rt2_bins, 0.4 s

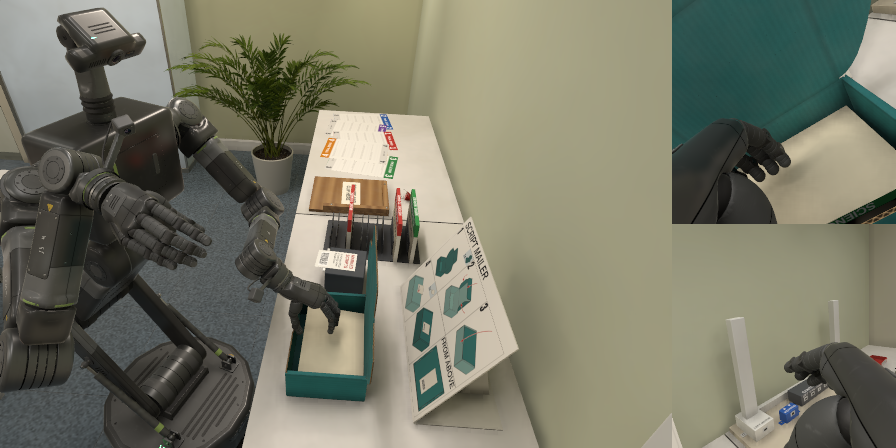R 462 -270 489, 75 33 -57, 62 -66 43, 96, tips 15 -12 123, 21 106 124, 4 106 125, -13 107 122, -28 104 102. L 549 -34 83, 24 -7 -97, -92 -32 -21, 59, tips 15 -7 124, 21 -80 125, 4 -81 125, -13 -81 122, -27 -82 109. Base. Camera 827 -668 877, -29 76 -58, 92 38 4

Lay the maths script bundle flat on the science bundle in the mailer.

0 128 128 128 128 128 128 0 128 128 128 128 128 128 128 128 128 128 128 128 128 128 128 128 128 130 128 128 128 119 128 123 128 128 130 128 127 130 128 128 130 128 128 130 128 128 128 128
